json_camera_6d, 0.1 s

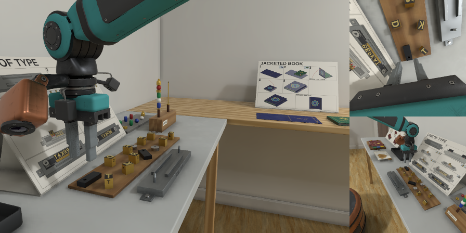R -187 74 508, -1 97 22, 92 10 -37, 32. Camera 262, 1 -98 -22
{"arm": {"position": [-0.187, 0.074, 0.508], "rotation": [0.380, -0.202, 0.903, 0.925, 0.096, -0.368], "gripper": 0.032}}

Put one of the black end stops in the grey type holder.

{"arm": {"position": [-0.183, 0.082, 0.514], "rotation": [0.380, -0.202, 0.903, 0.925, 0.096, -0.368], "gripper": 0.032}}
